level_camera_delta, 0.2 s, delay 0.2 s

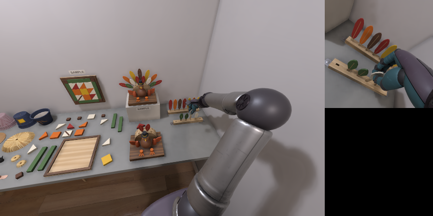R 206 568 634, -4 100 6, -15 -7 99, 0, tips 15 39 124, 24 53 125, 6 53 125, -10 42 56, -22 42 51. Base. Head -20 40. Camera 682, 0 64 77, 100 0 0

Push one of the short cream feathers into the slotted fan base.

R444484419497501521500t502515495i498492497m500493497r500500500l501499501 E501500
